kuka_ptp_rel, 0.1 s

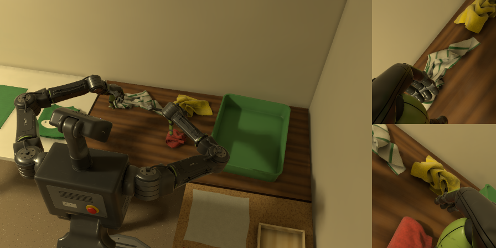R joints 69 47 -69 105 45 -79 60, 554 -206 880, 1 0 -100, 100 -8 1, 96, tips 15 -12 123, 21 106 124, 4 106 125, -13 107 122, -28 104 102. L joints 89 33 -87 89 65 -64 42, 593 94 920, 0 0 -100, -94 34 0, 36, tips 15 -22 124, 21 -72 125, 4 -72 125, -12 -73 121, -27 -74 109. Torso joints 350. Base. Camera -714 -482 2248, 68 12 -72, 19 -98 2

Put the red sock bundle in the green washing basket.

R: PTP_REL {A1 -1.48, A2 0.53, A3 -0.40, A4 0.47, A5 -1.28, A6 1.11, A7 0.66}
